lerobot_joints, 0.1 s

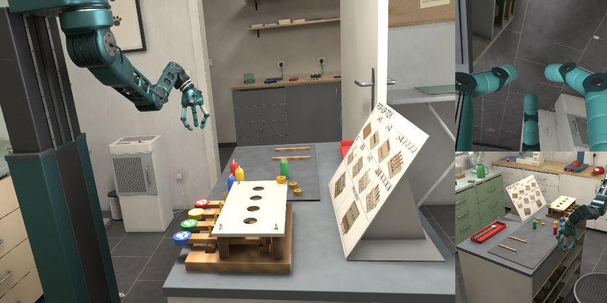R joints -87 51 61 -43 -110 -93, 183 546 144, 1 9 -100, -97 25 1, 37, tips 0 -27 153, 23 13 153, -23 13 153. Torso joints 679. Base. Camera 612 -959 466, -19 94 -28, 98 17 -10
{"j1.pos": -86.7, "j2.pos": 51.2, "j3.pos": 61.2, "j4.pos": -42.7, "j5.pos": -110.1, "j6.pos": -93.0, "grip.pos": 25, "thumb_x.pos": 0.0, "thumb_y.pos": -26.8, "thumb_z.pos": 152.6, "index_x.pos": 23.3, "index_y.pos": 13.5, "index_z.pos": 152.7, "middle_x.pos": -22.9, "middle_y.pos": 13.2, "middle_z.pos": 152.8, "t1.pos": 678.7, "forward.pos": 0.0, "left.pos": 0.0, "turn_left.pos": 0.0}

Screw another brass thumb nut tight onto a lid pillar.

{"j1.pos": -84.6, "j2.pos": 43.9, "j3.pos": 75.9, "j4.pos": -44.3, "j5.pos": -111.4, "j6.pos": -95.9, "grip.pos": 25, "thumb_x.pos": 0.0, "thumb_y.pos": -26.8, "thumb_z.pos": 152.6, "index_x.pos": 23.1, "index_y.pos": 13.7, "index_z.pos": 152.8, "middle_x.pos": -22.8, "middle_y.pos": 13.2, "middle_z.pos": 152.9, "t1.pos": 678.7, "forward.pos": 0.1, "left.pos": 0.0, "turn_left.pos": 0.0}
